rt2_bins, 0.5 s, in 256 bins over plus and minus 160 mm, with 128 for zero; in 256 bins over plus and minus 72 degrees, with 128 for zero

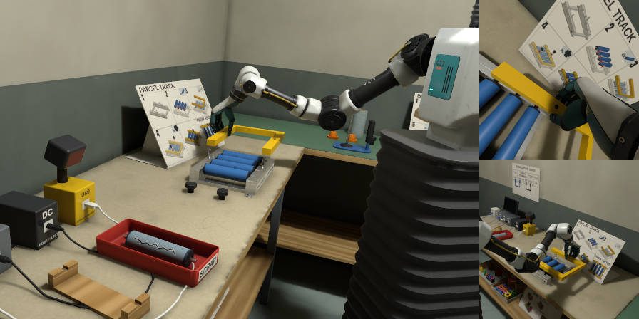R 529 -511 116, -15 2 -99, 87 -46 -14, 24, tips 15 26 125, 22 65 125, 4 65 125, -12 65 122, -27 62 108. Base. Camera 829 902 479, -24 -92 -30, -97 22 10

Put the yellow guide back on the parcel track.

0 162 180 126 128 128 126 230 128 128 128 128 128 128 128 128 128 128 128 128 128 128 128 128 128 128
